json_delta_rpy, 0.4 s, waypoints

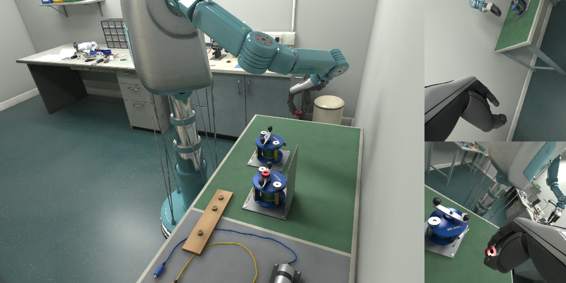R 361 -401 160, 0 0 -100, -43 90 0, 16, tips 15 28 124, 24 60 126, 6 58 125. L 459 297 210, 31 14 -94, -42 91 0, 11, tips 16 -28 124, 16 -65 125, 6 -43 74. Base. Camera -219 -1203 656, 24 81 -53, 94 -33 -9

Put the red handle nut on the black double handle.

{"right": {"position": {"x": -35.3, "y": 12.0, "z": 22.1}, "rotation": {"roll": 0.0, "pitch": 0.0, "yaw": 25.9}, "grip": 0.01, "thumb": {"thumb_x": 1.2, "thumb_y": 11.3, "thumb_z": -2.6}, "index": {"index_x": -1.0, "index_y": -6.8, "index_z": -2.7}, "middle": {"middle_x": -0.5, "middle_y": -3.8, "middle_z": -2.1}}, "left": {"position": {"x": -0.1, "y": 0.0, "z": 0.1}, "thumb": {"thumb_x": 0.0, "thumb_y": 0.5, "thumb_z": 0.0}, "index": {"index_x": -0.3, "index_y": 0.8, "index_z": 0.0}, "middle": {"middle_x": -0.1, "middle_y": 0.1, "middle_z": -0.6}}, "base": {"forward": -0.1, "left": -0.1, "turn_left": 0.0}}
